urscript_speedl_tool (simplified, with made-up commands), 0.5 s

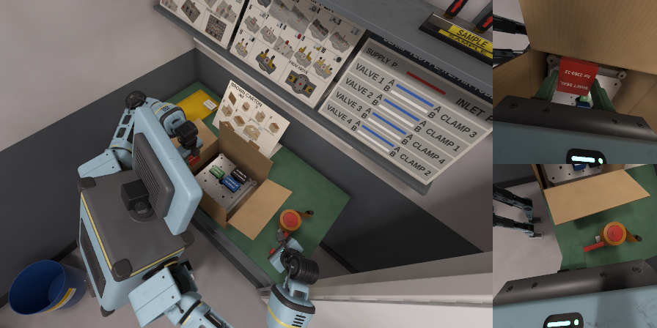R 205 901 173, -21 84 51, 72 -22 65, 0. L -148 984 573, 3 100 -2, 66 -1 75, 56. Base. Camera 2038, 10 87 49, 99 -11 0

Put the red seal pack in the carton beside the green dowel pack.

right: speedl(in_tool([0.000, 0.000, 0.000, 0.00, 0.00, 0.00]), a=5)
right: rq_move(255)
left: speedl(in_tool([-0.156, -0.002, 0.126, 0.01, 0.00, -0.05]), a=5)
left: rq_move(148)
set_base([0.000, 0.000, 0.000])
